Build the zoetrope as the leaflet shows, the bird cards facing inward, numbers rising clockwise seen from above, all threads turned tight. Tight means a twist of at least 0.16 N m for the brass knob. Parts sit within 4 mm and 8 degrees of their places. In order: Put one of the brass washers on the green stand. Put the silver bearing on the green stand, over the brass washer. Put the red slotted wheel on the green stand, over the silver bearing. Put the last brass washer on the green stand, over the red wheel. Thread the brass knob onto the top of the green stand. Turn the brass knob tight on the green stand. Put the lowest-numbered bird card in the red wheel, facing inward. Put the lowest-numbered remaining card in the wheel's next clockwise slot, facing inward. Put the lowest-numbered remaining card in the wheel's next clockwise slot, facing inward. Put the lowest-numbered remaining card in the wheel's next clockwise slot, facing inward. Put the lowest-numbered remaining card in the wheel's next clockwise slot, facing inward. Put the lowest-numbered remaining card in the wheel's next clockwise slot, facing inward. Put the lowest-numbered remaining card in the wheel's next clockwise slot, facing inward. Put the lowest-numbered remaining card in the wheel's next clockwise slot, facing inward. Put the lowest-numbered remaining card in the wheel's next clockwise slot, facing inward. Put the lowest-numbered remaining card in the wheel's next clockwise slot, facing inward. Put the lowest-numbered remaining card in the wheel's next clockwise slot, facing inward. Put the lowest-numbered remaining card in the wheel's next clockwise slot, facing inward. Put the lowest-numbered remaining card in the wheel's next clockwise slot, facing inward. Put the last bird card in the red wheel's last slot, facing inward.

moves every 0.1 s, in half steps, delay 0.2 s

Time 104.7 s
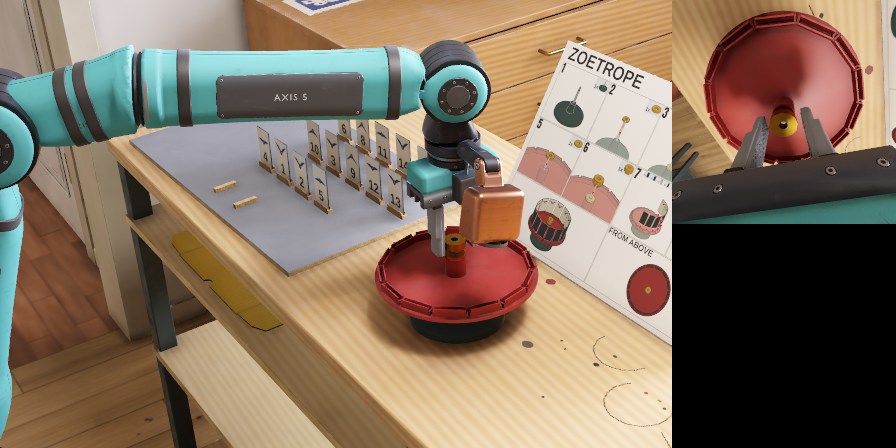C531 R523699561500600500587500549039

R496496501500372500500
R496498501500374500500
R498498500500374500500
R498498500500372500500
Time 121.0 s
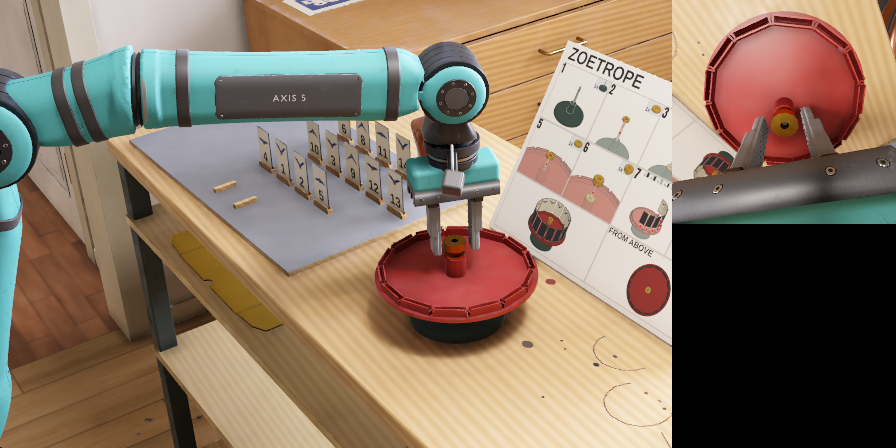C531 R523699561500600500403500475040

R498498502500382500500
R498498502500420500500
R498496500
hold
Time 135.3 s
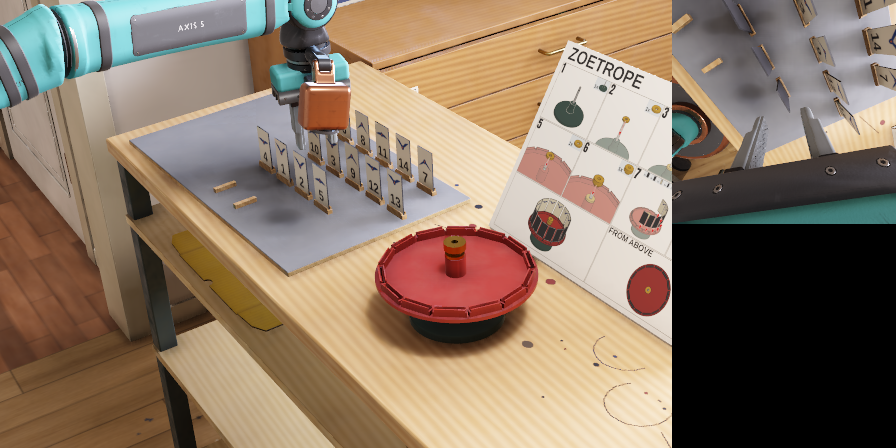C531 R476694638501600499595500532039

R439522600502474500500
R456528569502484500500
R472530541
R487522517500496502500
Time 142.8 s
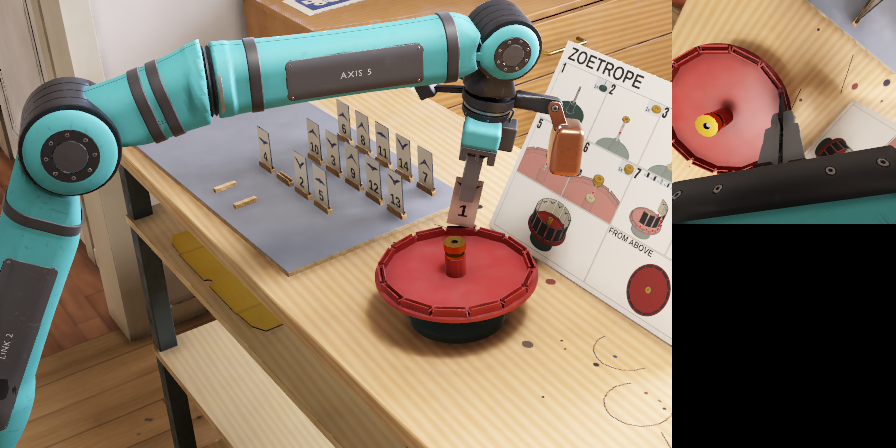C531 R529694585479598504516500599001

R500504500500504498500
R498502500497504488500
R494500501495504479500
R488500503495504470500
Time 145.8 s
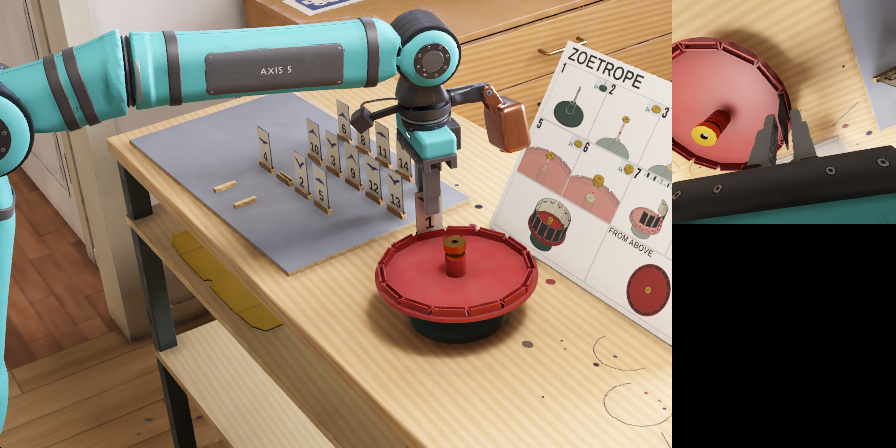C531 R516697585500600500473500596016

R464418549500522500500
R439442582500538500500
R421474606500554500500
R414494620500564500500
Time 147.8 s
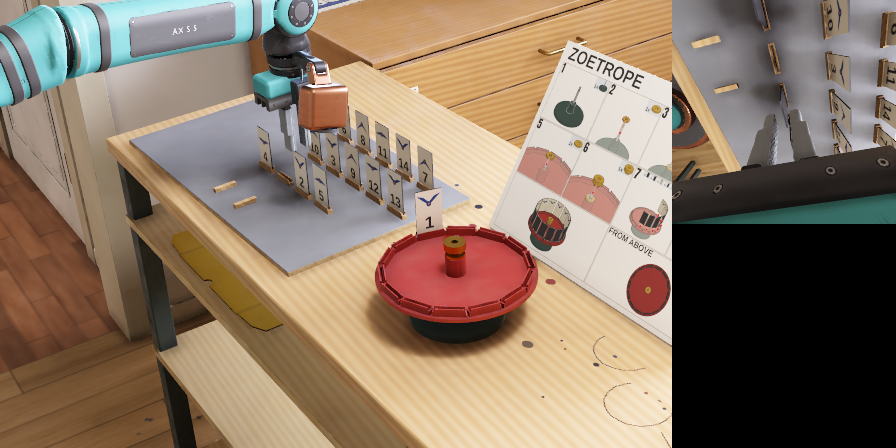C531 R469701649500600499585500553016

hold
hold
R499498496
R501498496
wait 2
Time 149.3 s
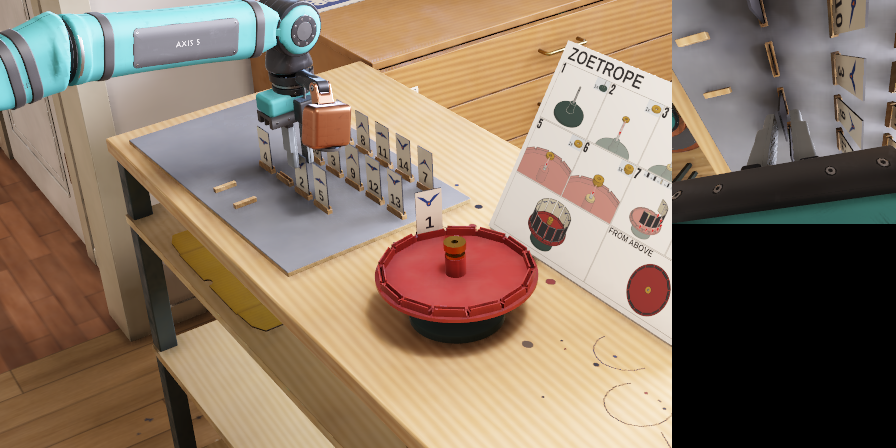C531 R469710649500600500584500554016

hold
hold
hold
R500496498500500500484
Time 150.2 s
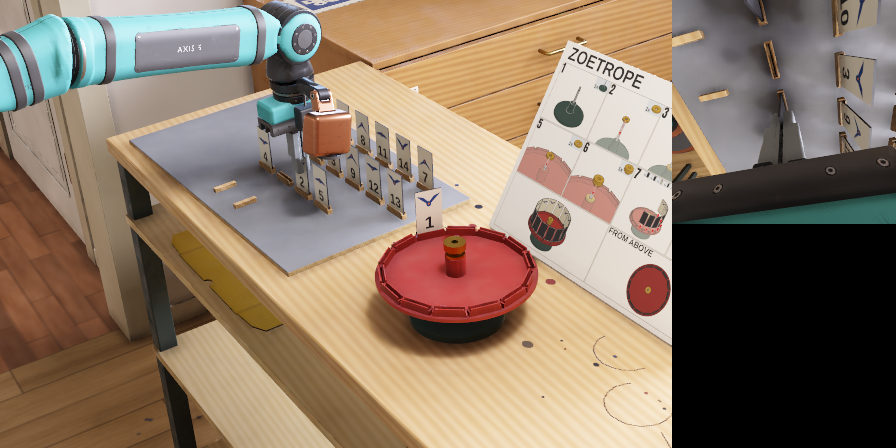C531 R469712649500600500584500554002

R498430498
R500402498
R509386488502498500500
R526380470502492502500
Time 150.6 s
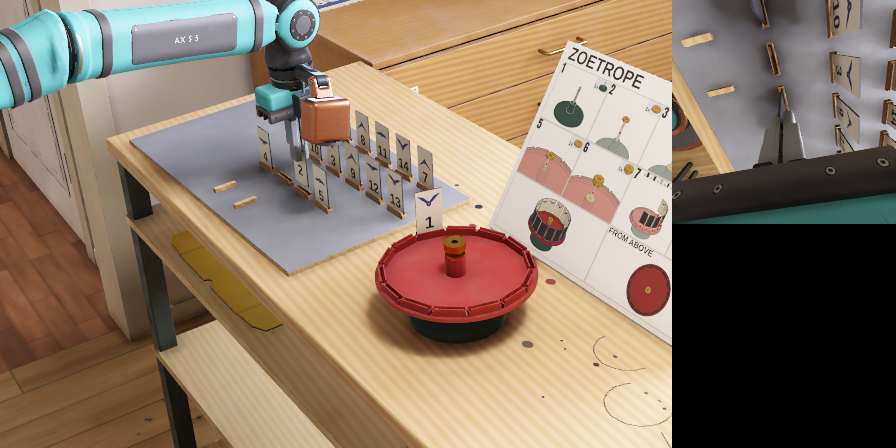C531 R469704649500600500584500554001

R549398444505482503500
R574432418505472505500
R590462400506464507500
R598476392508458506500
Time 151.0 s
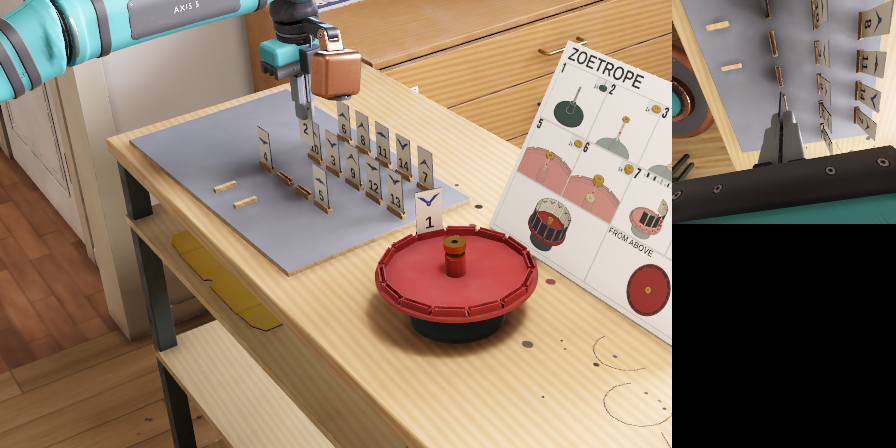C531 R475685643499600502580500559001

R598480390508454508500
R598482388508452508500
R598482388506452509500
R598482390504452509500
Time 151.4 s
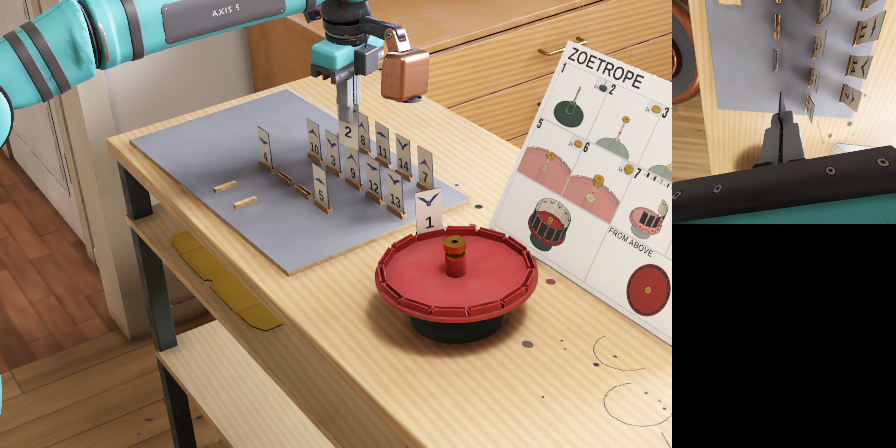C531 R493680625493600506562500578001

R596482390504454509500
R596484390504456509500
R593484393502460510500
R586484400502466508500
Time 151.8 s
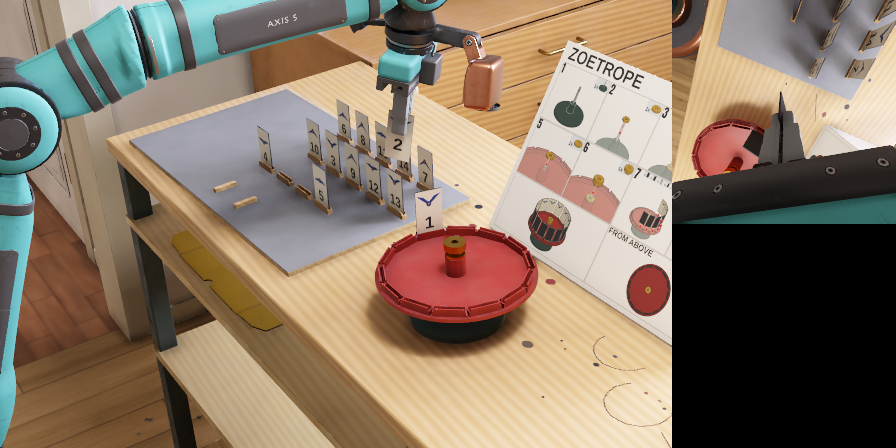C531 R511677605485599506536500593001

R572488418499476506500
R553492437
R532496462498494500500
R514498480
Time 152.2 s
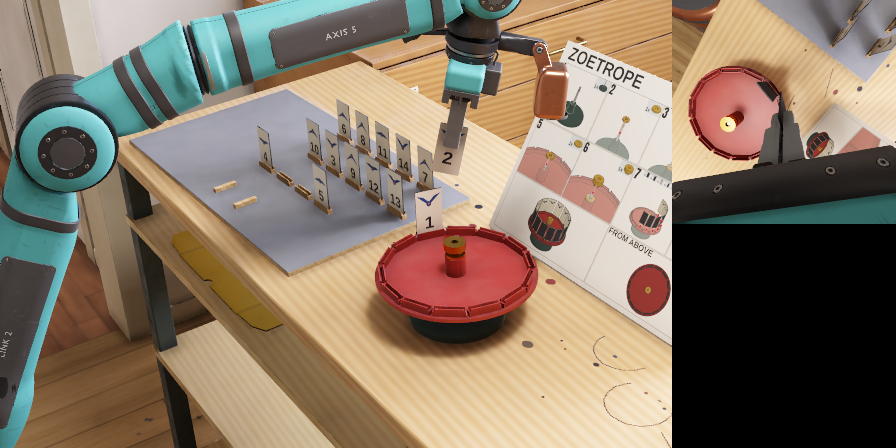C531 R526675588479598504517500598001

hold
hold
hold
R498498502
hold
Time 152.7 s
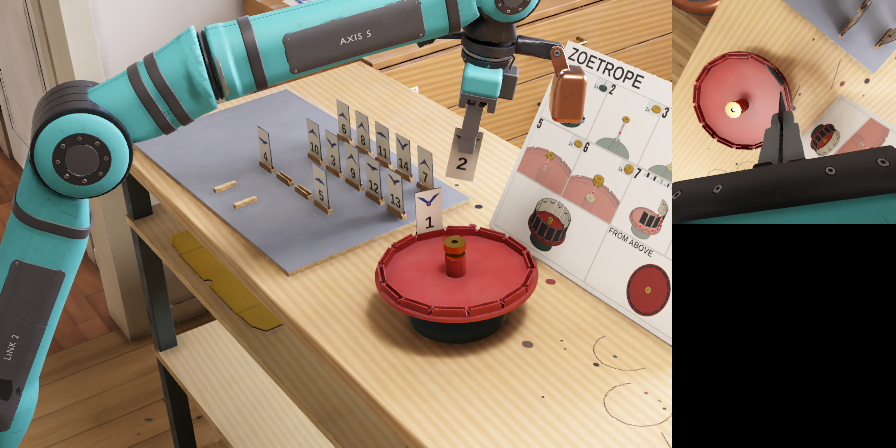C531 R530675584479598503516500599001

R497498503
R497498505
hold
hold
hold
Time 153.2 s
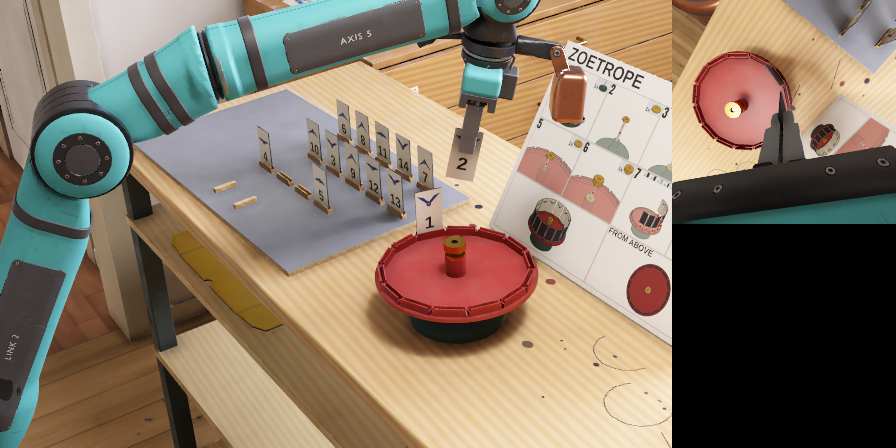C531 R530675585479598503516500599001

R496516501
R496538501
R496562501
R498574500
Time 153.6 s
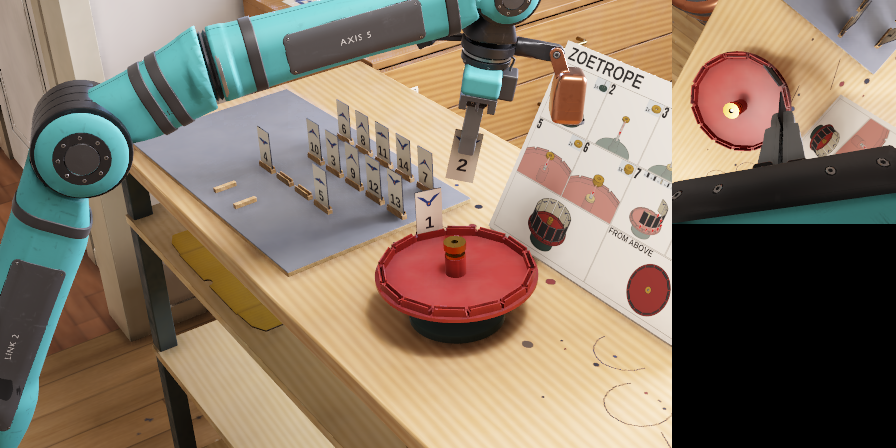C531 R530677585479598503516500599001

R498570500
R498558500
R496538501
R496526501
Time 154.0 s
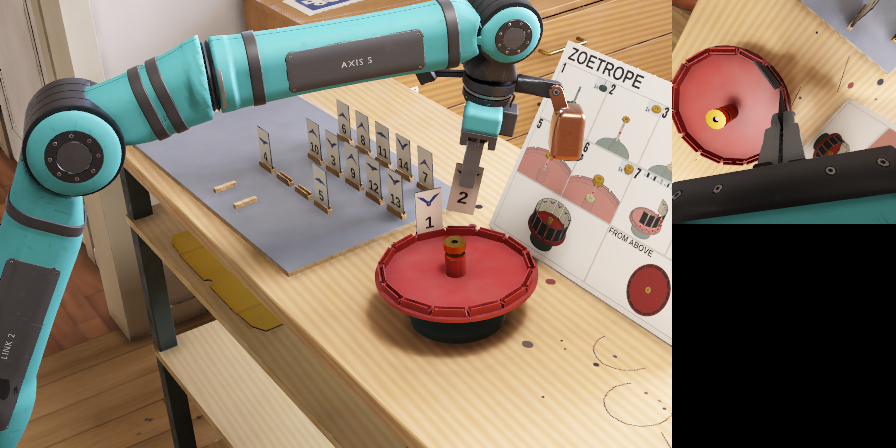C531 R530690585479598503516500599001

R498516500
R498512500
R500508502502504500500
R502504502502506498500
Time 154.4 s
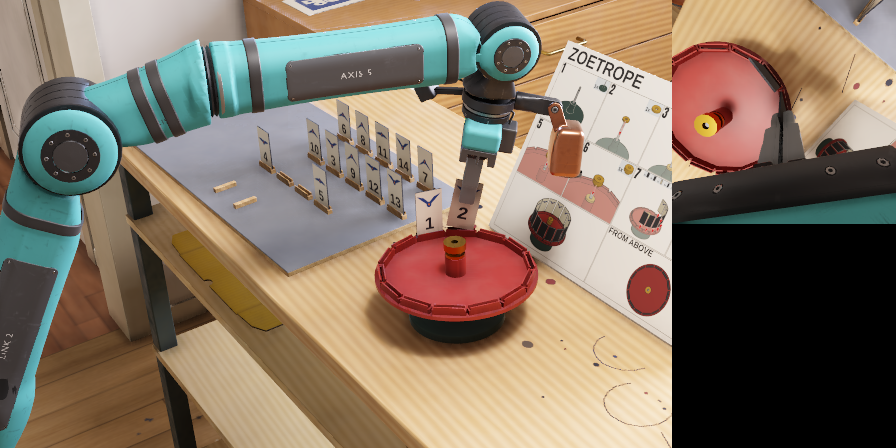C531 R529695585479598503516500599001

R498500500500506490500
R492500502495504479500
R486502503493502471500
R484502504494500466500
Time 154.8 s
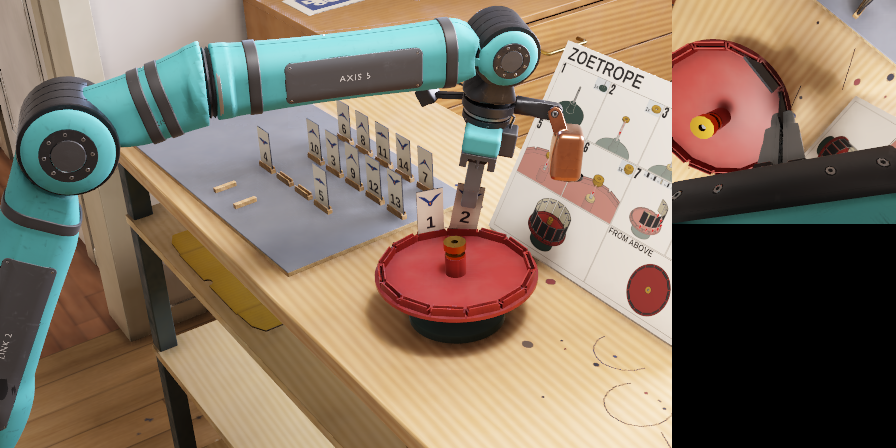C531 R530696585483598503519500598001

R484502504497494476500
R480500504499486488500
R472498504499470496500
R462498503500456498500
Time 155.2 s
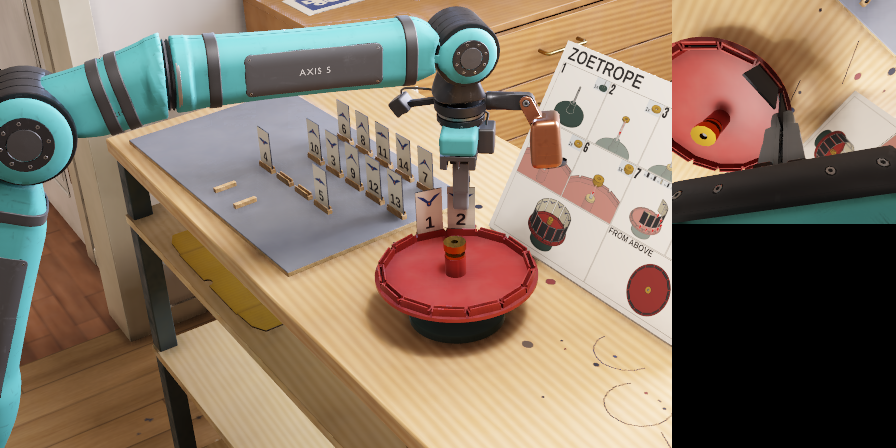C531 R527697585499600500517500599001

R451496501500448500500
R451496499500446500500
R460498497500456500500
R472498496502470500500
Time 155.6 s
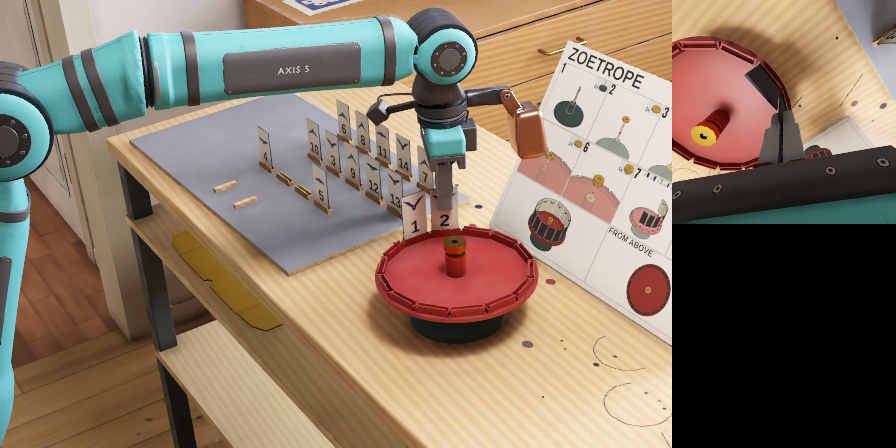C531 R521697586500600500491500600001

R485498497
hold
hold
hold
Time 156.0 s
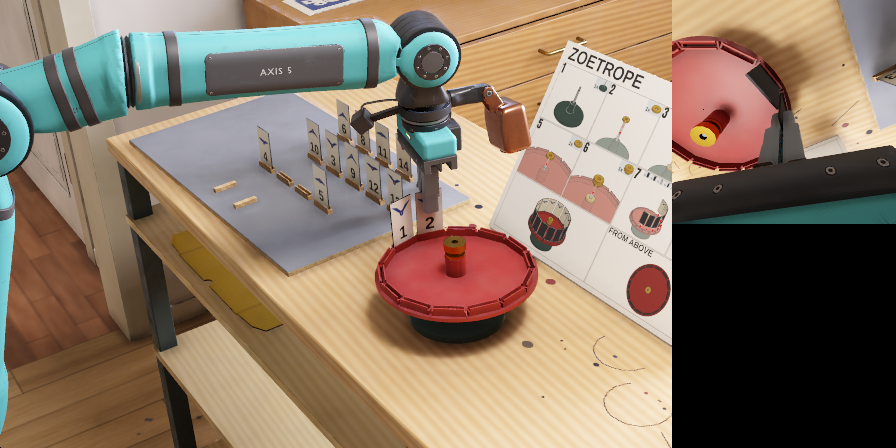C531 R517697585500600500473500596001

hold
hold
R496498501500498500500
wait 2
R498496500
hold
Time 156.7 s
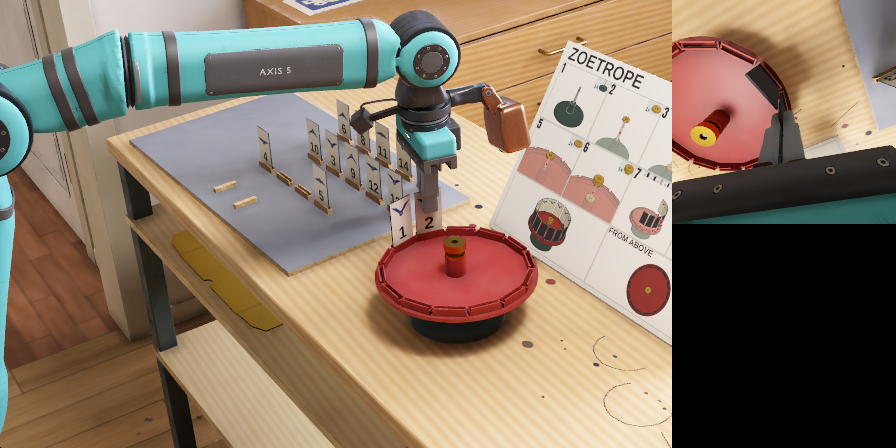C531 R516697585500600500473500596001

hold
hold
hold
R498498500500500500515
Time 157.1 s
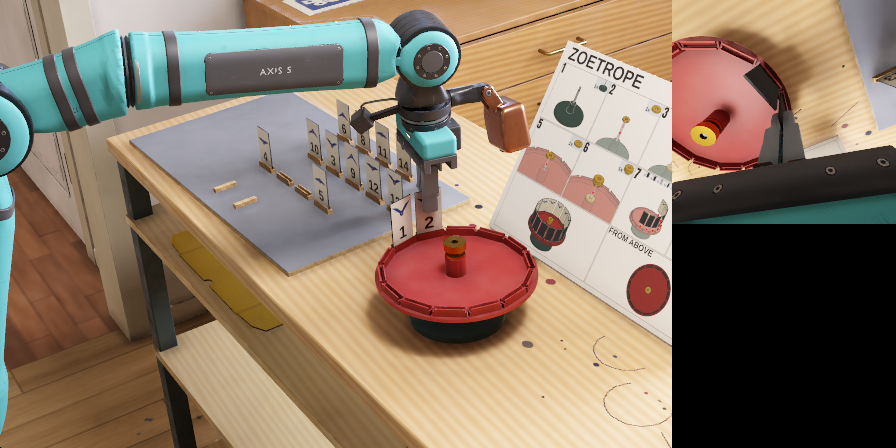C531 R516697585500600500473500596001

hold
hold
hold
R498490498
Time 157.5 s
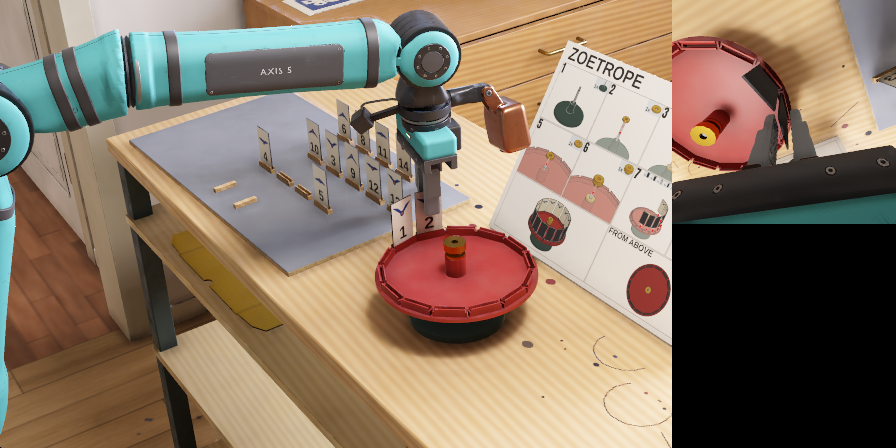C531 R516697585500600500473500596016

R498470498
R495446503500502500500
R491420516500506500500
R482414539500514500500
R468428575500526500500
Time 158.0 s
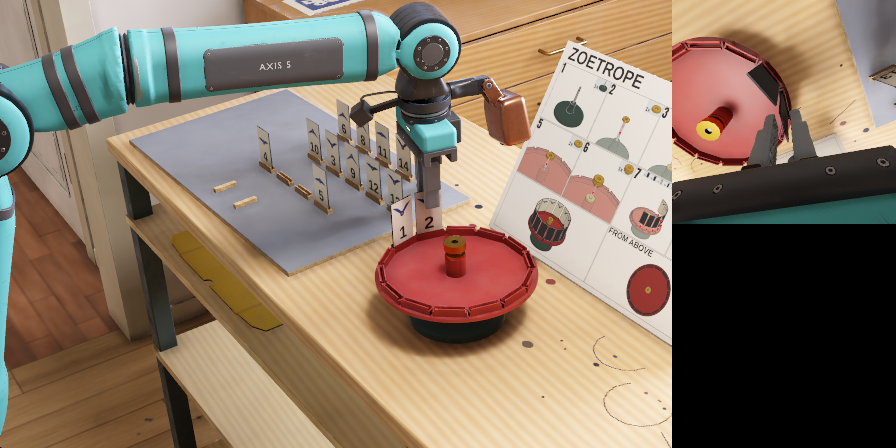C531 R516693585500600500473500596016

R454452607500540500500
R447474627500552500500
R444488632500558500500
R442500634500562500500
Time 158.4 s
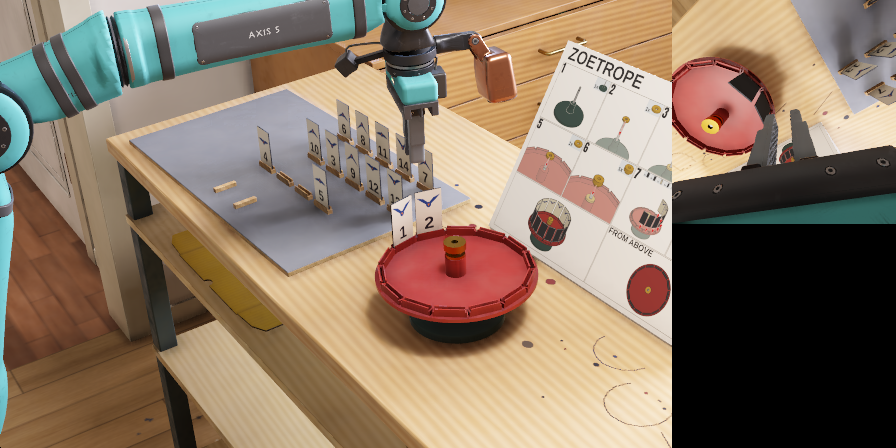C531 R512680596500600500487500599016

R442508634500566500500
R444516632502568500500
R445526629502568500500
R447536627502566502500
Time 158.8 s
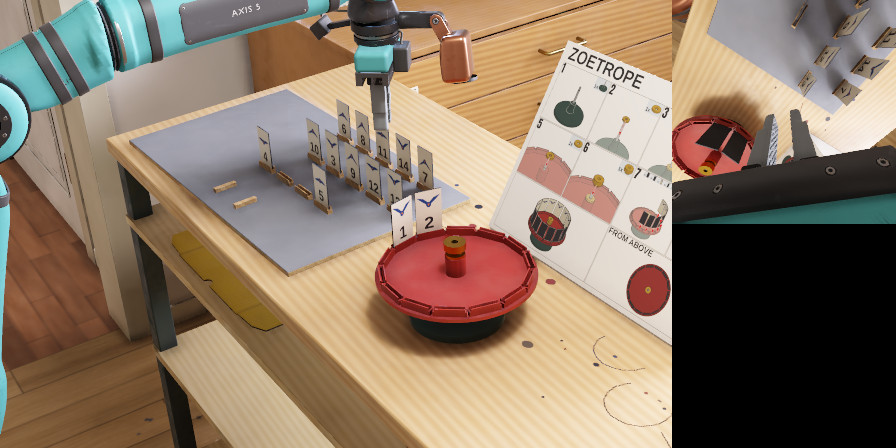C531 R502680620500600499525500597016

R447544627502564502500
R448550623502560502500
R450554616500554500500
R457556602500544500500
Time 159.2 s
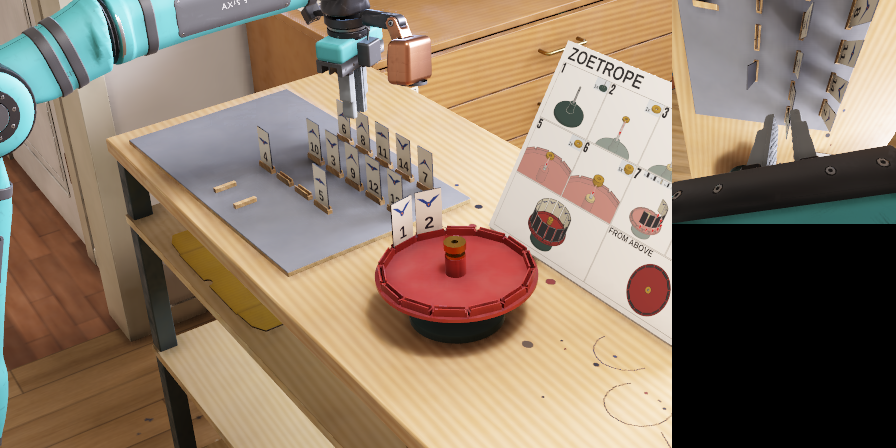C531 R492686643500600500562500578016

R465554582500532500500
R475548553502518500500
R486538528
R494522510502502502500
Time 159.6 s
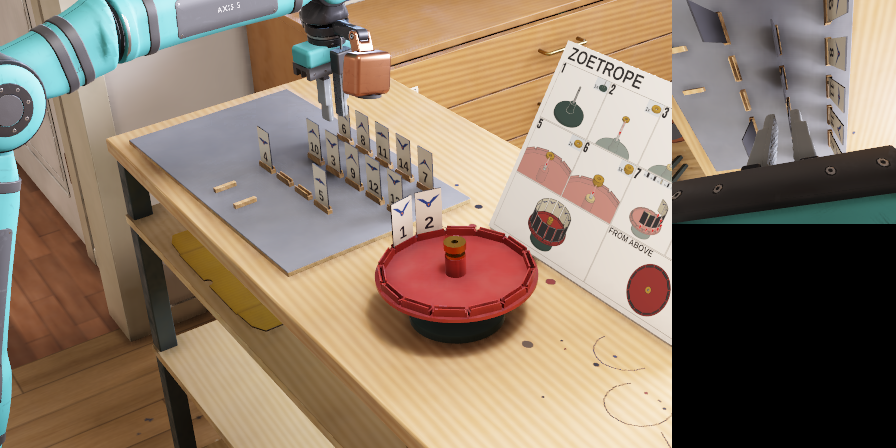C531 R484696663500600499582500557016

hold
hold
hold
R500498498
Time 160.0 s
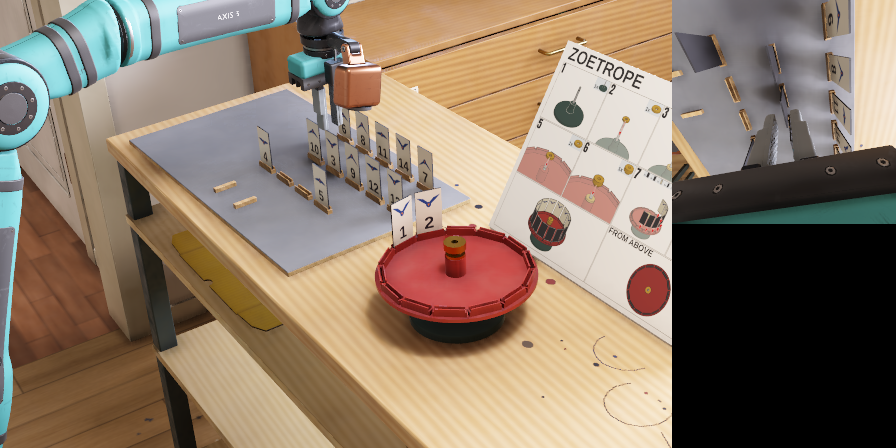C531 R482701666500600500584500554016

hold
R501498496
R501498494
hold
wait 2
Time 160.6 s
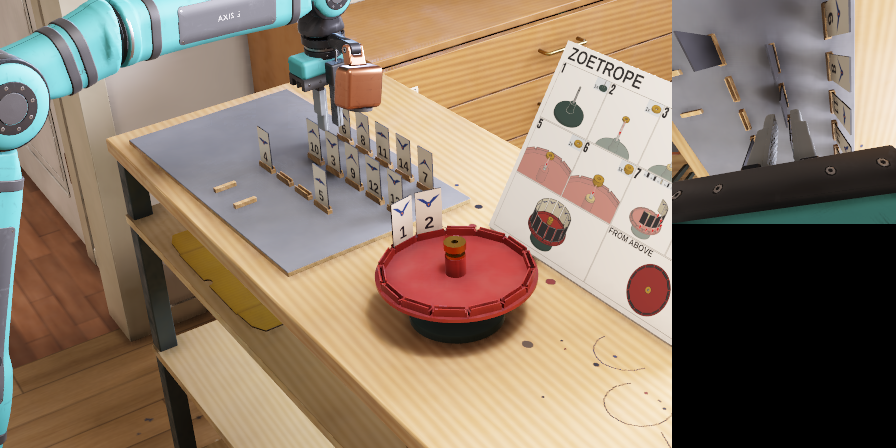C531 R482702666500600500584500554016

R500512498
R498526498
R498540498
R497542497
R499536496
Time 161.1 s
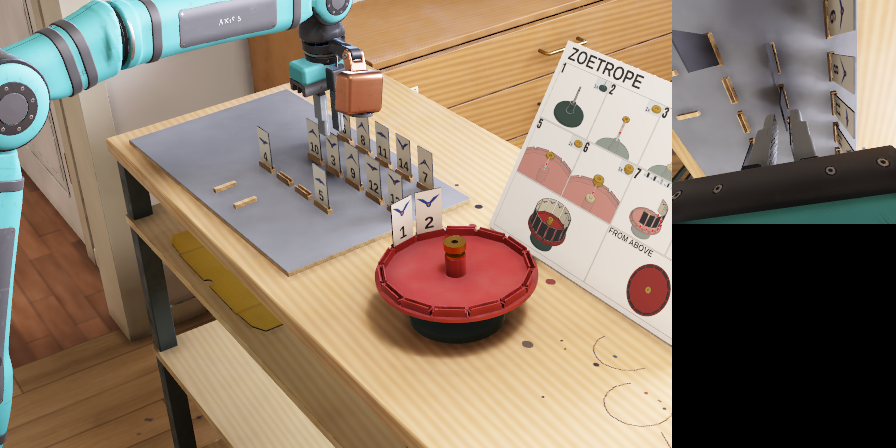C531 R482705666500600500584500554016

R499528496
R500516498
hold
hold
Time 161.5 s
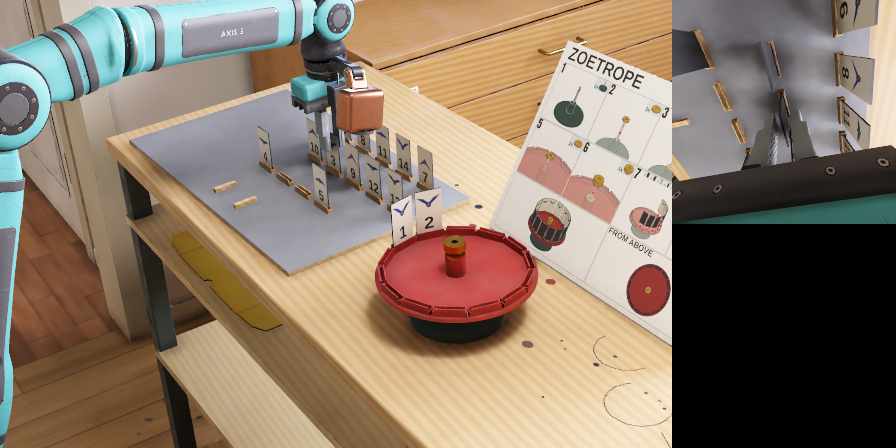C531 R482711666500600500584500554016

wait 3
R499496496500500500484
hold
hold
R498498498
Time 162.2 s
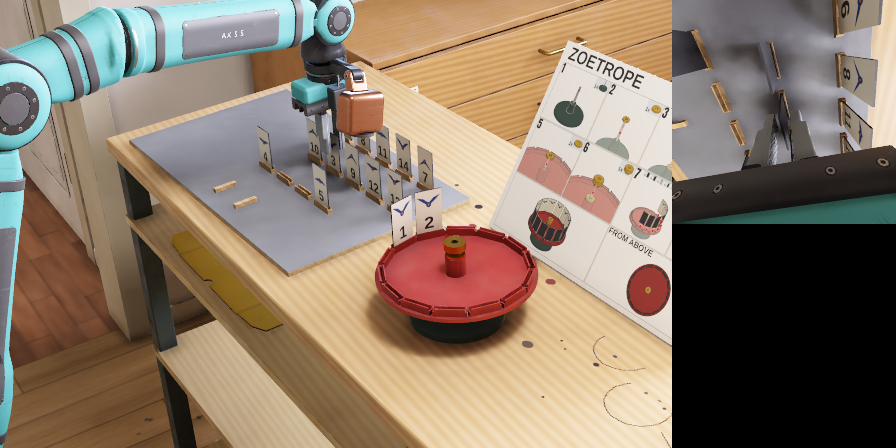C531 R482712666500600500584500554009

R498484498
R498460498
R500426498
R500394498
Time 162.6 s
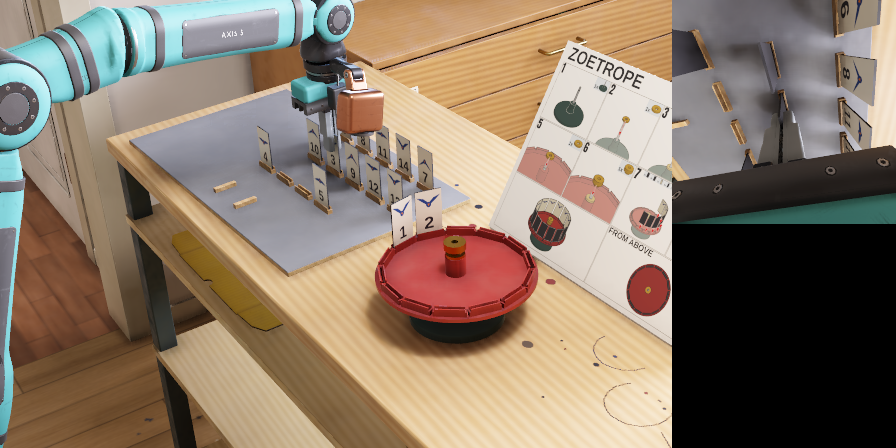C531 R482711666500600500584500554001

R508380482502498500500
R523380456502490502500
R543404420505480503500
R560436392505470505500
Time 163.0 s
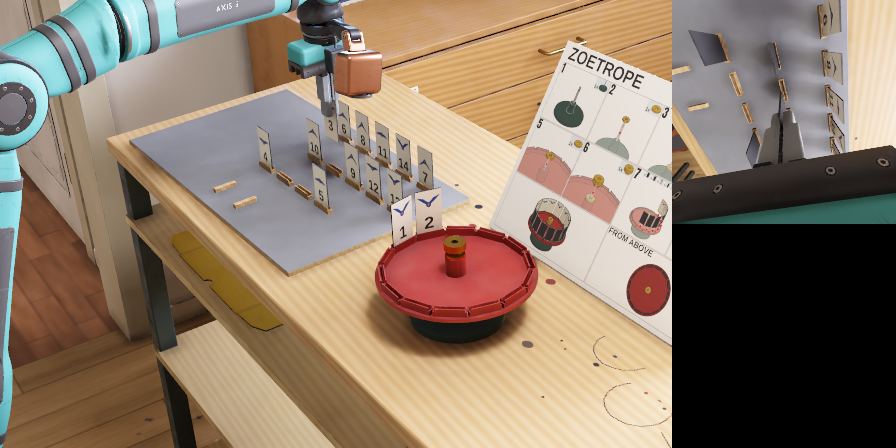C531 R483693665500600500584500554001

R572464373508464506500
R574476366508458506500
R574480364508454506500
R574482364506452507500
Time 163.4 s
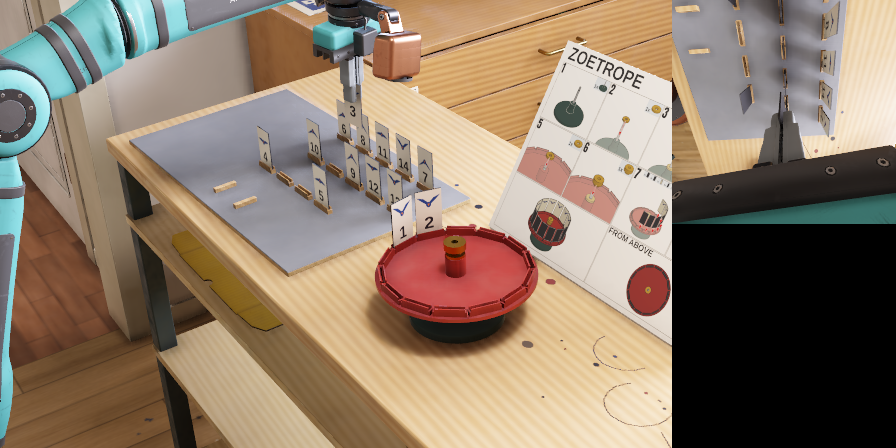C531 R494682646496600504572500569001

R574482364506452509500
R574484364505454511500
R574482364504454509500
R573482362502456510500
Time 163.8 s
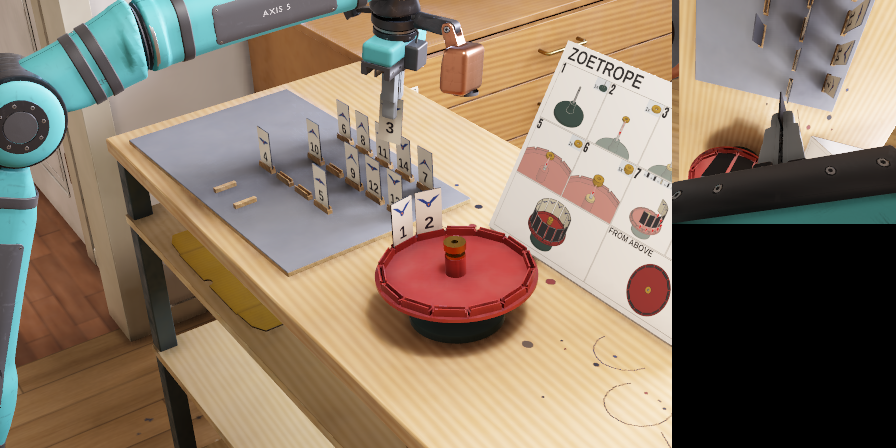C531 R508679622489599507549499587001

R571482369502462508500
R565484379502468508500
R555488397501476506500
R542492421499486504500
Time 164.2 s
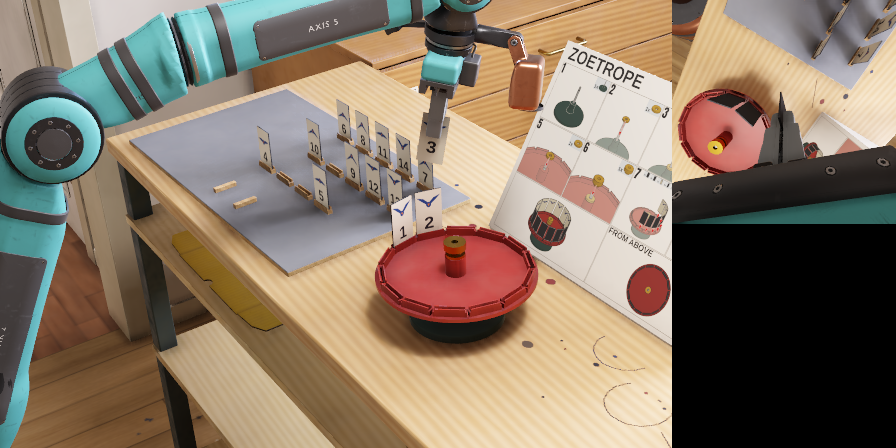C531 R522676598482598505524499597001

R525496449
hold
hold
R498498500
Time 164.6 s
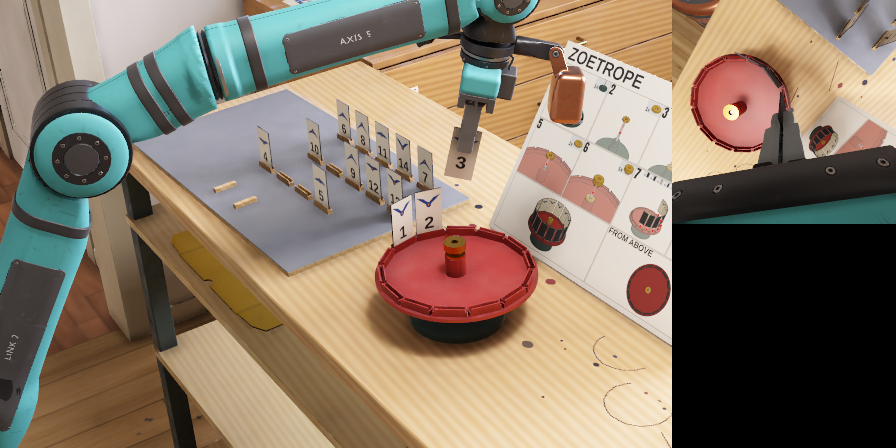C531 R529675585479598504516499599001

hold
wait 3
R495496503
hold
hold
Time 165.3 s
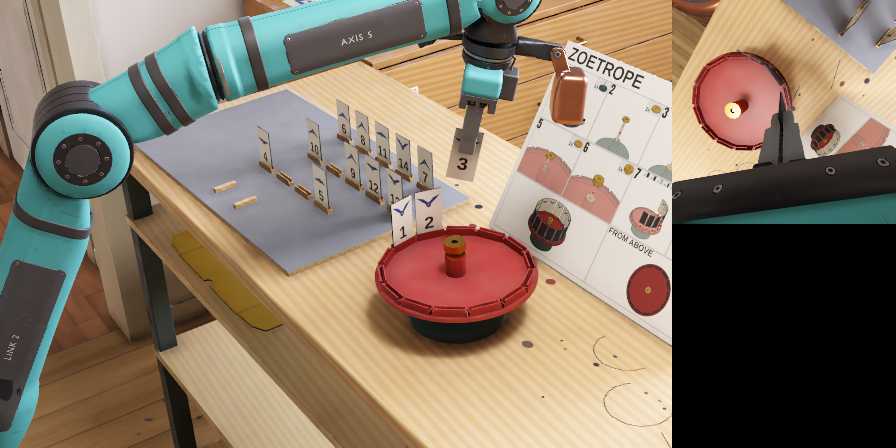C531 R530675584479598503516500599001

hold
hold
R498516500
R498538500
R498564500
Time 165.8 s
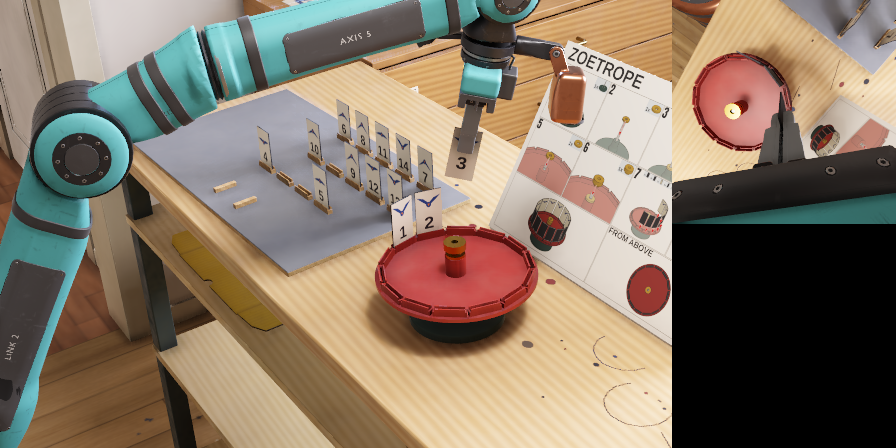C531 R529675585479598503516500599001

R496574501500498498500
R496570501
R496556501
R498540500
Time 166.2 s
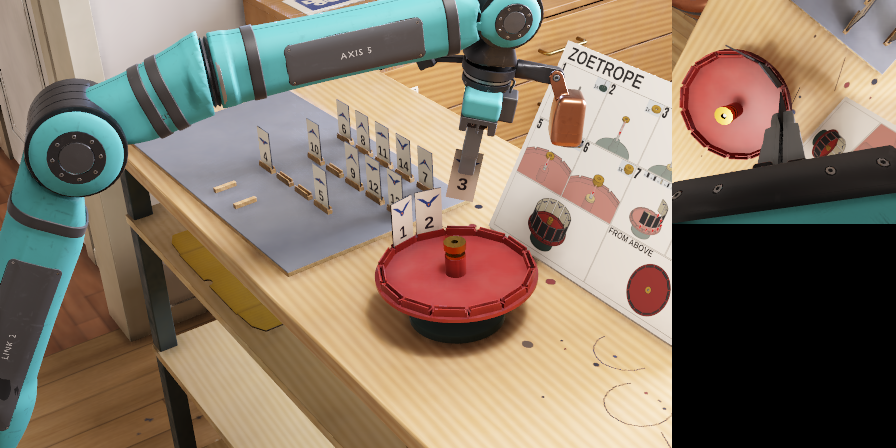C531 R529685585479598503516500599001

R498526500
R498516500
R498510500
R500506500500504500500
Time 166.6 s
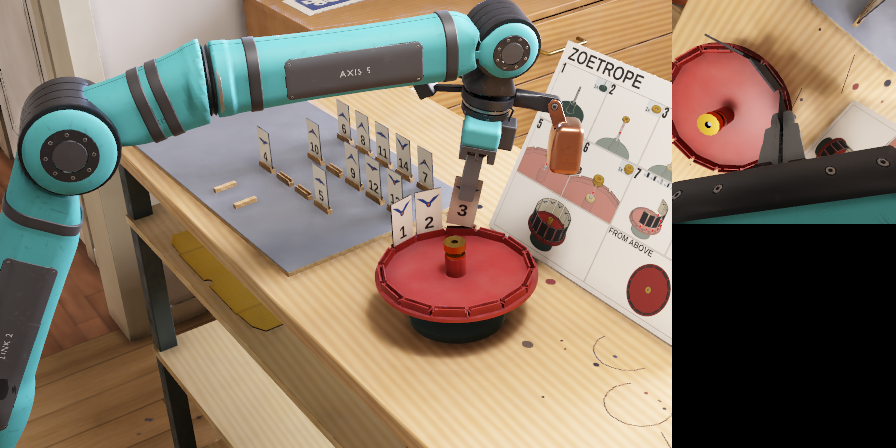C531 R529694585479598503515500599001

R502504500500506498500
R498502500498506490500
R492500502497504478500
R486500503495502470500
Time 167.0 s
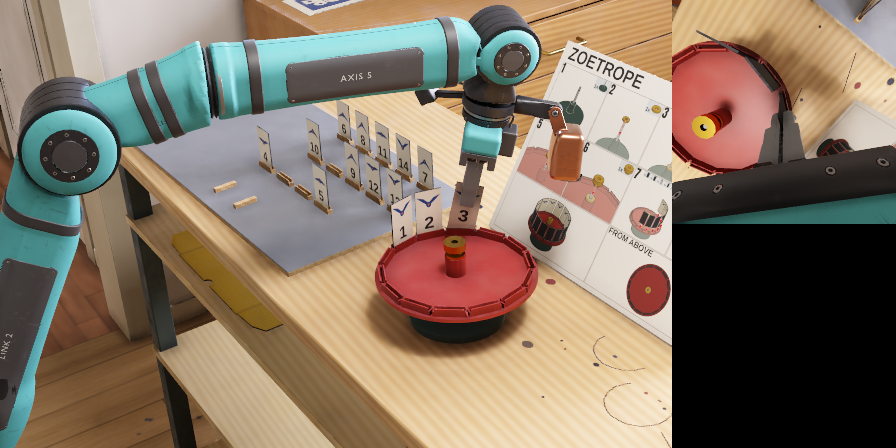C531 R530696585480598504517500599001

R484500504494500466500
R484502504495494477500
R480500504497486488500
R472500502499470496500
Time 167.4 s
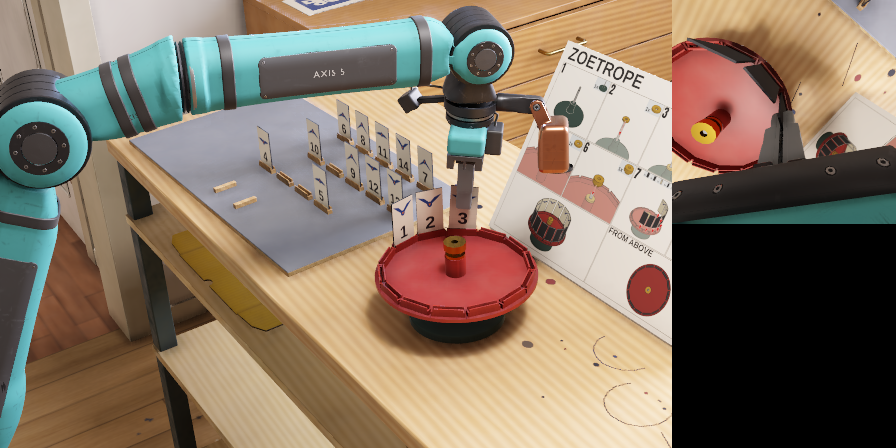C531 R528697585495600501519500598001

R462498503500456500500
R451496499500448500500
R450496497500448500500
R460498497500458500500
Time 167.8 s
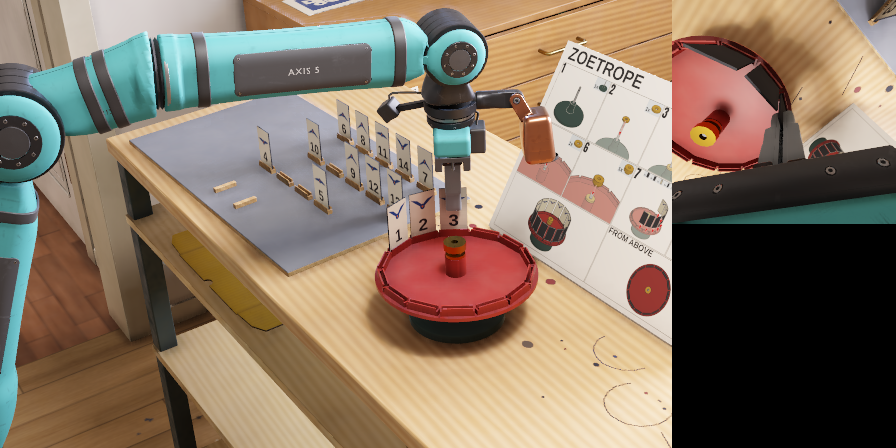C531 R524697585500600500503500600001

R472496496500470500500
hold
hold
hold
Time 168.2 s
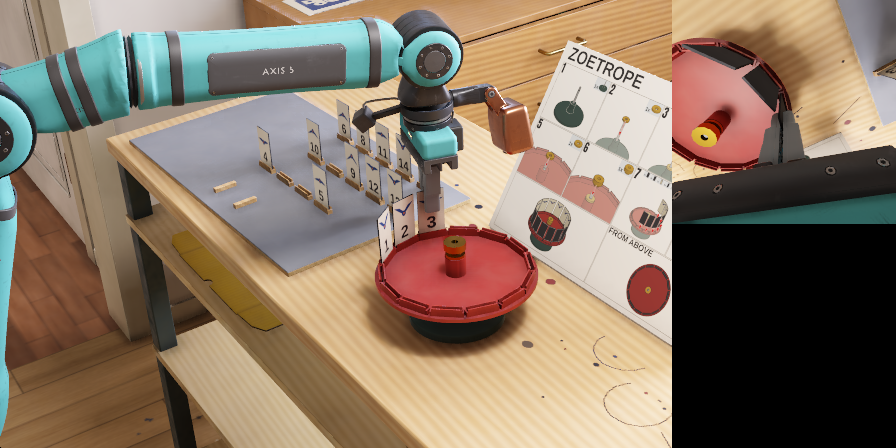C531 R517697585500600500475500597001

hold
hold
R498498500500498500515
hold
